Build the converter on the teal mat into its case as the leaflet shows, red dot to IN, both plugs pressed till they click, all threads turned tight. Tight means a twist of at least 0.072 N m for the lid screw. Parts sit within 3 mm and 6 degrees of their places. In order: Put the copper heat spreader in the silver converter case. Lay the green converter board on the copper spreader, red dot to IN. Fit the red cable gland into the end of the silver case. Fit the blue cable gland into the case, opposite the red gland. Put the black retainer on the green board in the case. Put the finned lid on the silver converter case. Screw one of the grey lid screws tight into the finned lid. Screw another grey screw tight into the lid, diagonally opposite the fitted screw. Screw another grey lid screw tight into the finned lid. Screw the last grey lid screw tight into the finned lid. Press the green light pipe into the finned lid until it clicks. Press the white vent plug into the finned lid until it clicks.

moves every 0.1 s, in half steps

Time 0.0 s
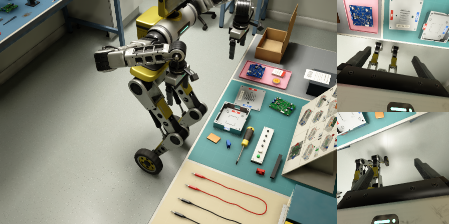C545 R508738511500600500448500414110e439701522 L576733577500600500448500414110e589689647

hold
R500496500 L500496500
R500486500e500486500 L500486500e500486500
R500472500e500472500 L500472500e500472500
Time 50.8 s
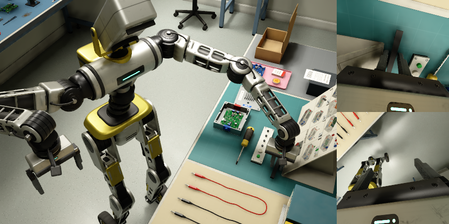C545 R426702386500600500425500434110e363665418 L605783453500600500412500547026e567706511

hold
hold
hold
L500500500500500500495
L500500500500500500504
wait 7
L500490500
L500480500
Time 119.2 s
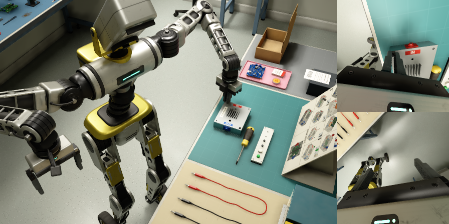C545 R425702386500600500425500434110e363665418 L565775540501600500559500419008e536694601

L498502501501618502500
L498502501501620502500
L498502501503620501500e505492497
L498500501503618501500
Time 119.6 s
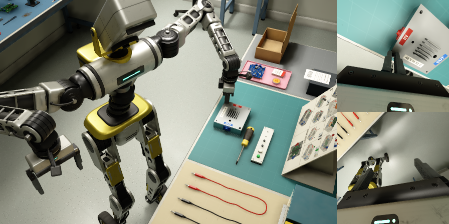C545 R426702386500600500425500434110e363665418 L565775540500600500475500403008e537693601

L498500501501618502500
L498500501501620502500e503494501
L499500503500620500500
L499500503500618500500
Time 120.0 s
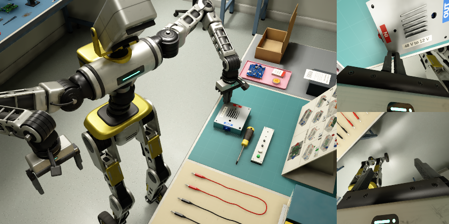C545 R426702386500600500425500434110e363665418 L565775540500600500409500459008e537692600

L499500503503618501500e504496498
L499500503503620501500
L499500503502620499500
L501500502500618500500
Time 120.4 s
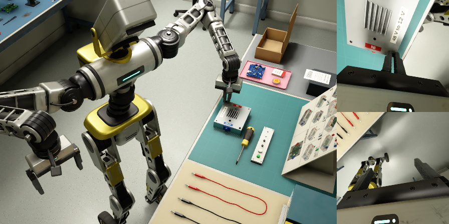C545 R426702386500600500425500434110e363665418 L565775540500600500406500534008e538690600

L501500502501618502500e501496502
L501500502502620499500
L501500502502620499500
L501500502500618500500e500496500
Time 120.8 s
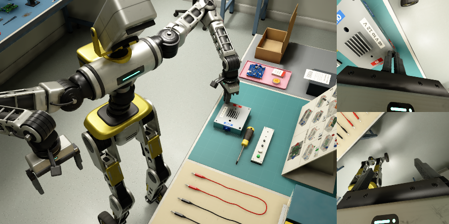C545 R425702386500600500425500434110e363665418 L565775540500600500478500598008e539688599

L501500502500618500500
L501500502500620500500
L501500502502620499500e502494499
L500500500502610499500
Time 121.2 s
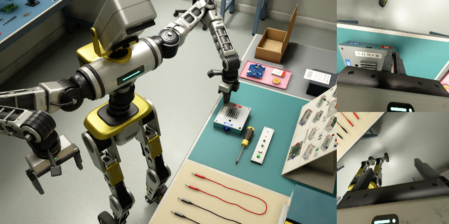C545 R425702386500600500425500434110e363665418 L565775540500600500561500579008e539687599

L500500500500570500500
L500500500500526500500
hold
hold
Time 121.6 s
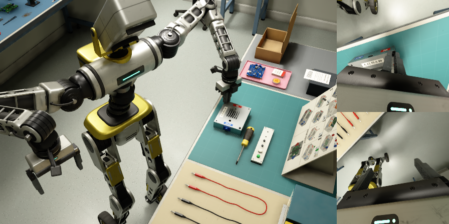C545 R426702386500600500425500434110e363665418 L565775540501600500583499556008e539687599

L500500500500498500510
L500500500500490500507
L500500500500450500500
L500500500500406500500e497506504
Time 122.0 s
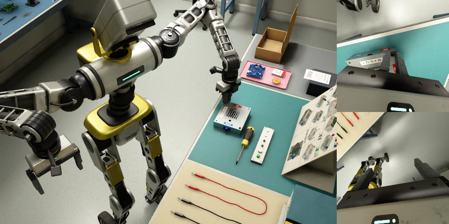C545 R425702386500600500425500434110e363665418 L565775540500600500573499569015e539687599

L500500500500384500500
L502498499500380500500e497508504
L500500500500382500500
L500500500499382498500
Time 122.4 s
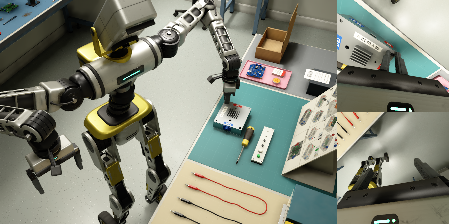C545 R426702386500600500425500434110e363665418 L565775540500600501494499600015e539688599

L500500500499380498500e496508502
L500500500500380500500
L500500500500380500500e497508504
L500500500500382500500
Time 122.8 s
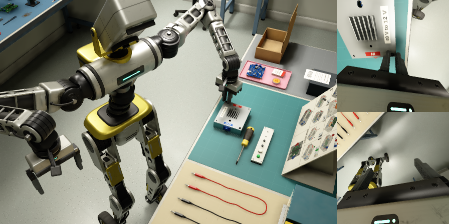C545 R426702386500600500425500434110e363665418 L565775540500600501419500558015e538690600

L500500500500382500500e497506504
L500500500500380500500
L500500500499380498500e496510502
L500500500499380498500
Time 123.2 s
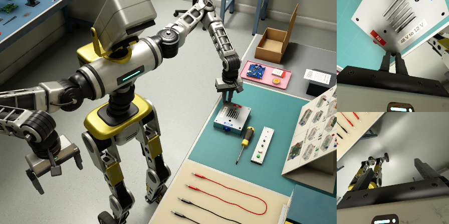C545 R426702386500600500425500434110e363665418 L565775540500600501401500485015e538691600

L500500500500380500500
Re500498500 L500500500500382500500e496508502
L500500500500382500500
L500500500499380498500e494508501
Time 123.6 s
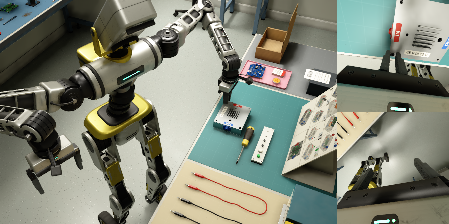C545 R426702386500600500425500434110e363665418 L565775540500600501459501409015e537693600

L500500500499380498500
L500500500499382498500e493510503
L500500500498382501500
L500500500498380501500
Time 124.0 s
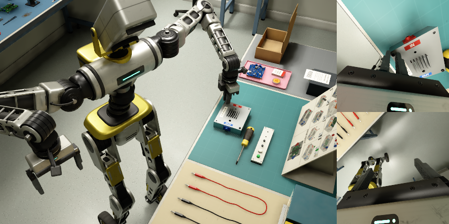C545 R425702386500600500425500434110e363665418 L565775540500600501545500411015e536694601

L500500500500380500500e496508502
L500500500500380500500
L500500500499380498500e494514501
L500500500499390498500
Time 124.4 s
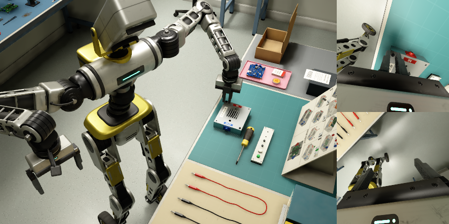C545 R425702386500600500425500434110e363665418 L565775540500600500595500469015e535696601

L500500500500430500500
hold
hold
hold
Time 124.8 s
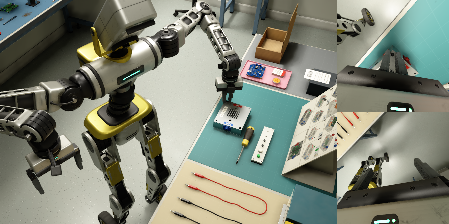C545 R426702386500600500425500434110e363665418 L565775540500600501599500510015e535697601

L500500500500502500485
L500500500500510500500
L500500500500550500500e500500500
L500500500500594500500
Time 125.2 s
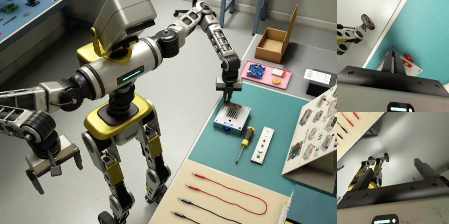C545 R425702386500600500425500434110e363665418 L565775540500600500599500484007e535697601

L500500500500616500500e504490498
L500500500500620500500
L500500500500620500500e503496496
L500500500501618502500
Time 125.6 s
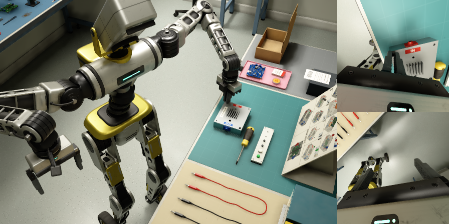C545 R426702386500600500425500434110e363665418 L565775540500600500550500414007e536695601

L498500501501618502500
L498500501500620500500e503494496
L498500501502620499500
L498502501503620501500
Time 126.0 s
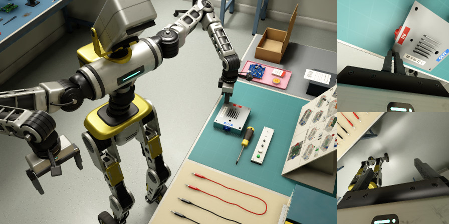C545 R426702386500600500425500434110e363665418 L565775540501600500465501406007e537693601

L498502501503620501500e506494499
L498502501501618502500
L499502503501618502500
L499502503501620502500e502496499
